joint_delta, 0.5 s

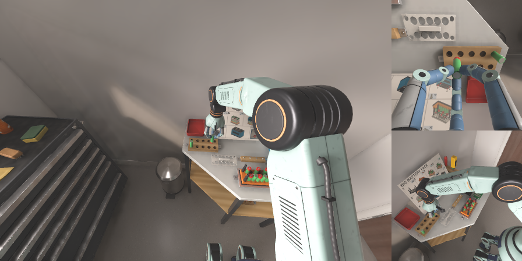R joints -16 32 80 -2 59 -43, 541 153 140, 1 1 -100, 50 87 1, 13, tips 0 -14 146, 13 7 146, -14 8 146. Torso joints 253. Base. Camera 54 215 682, 69 5 -72, 7 -100 0

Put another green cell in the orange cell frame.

R603370692518441389487t500507497i490495495m509495495
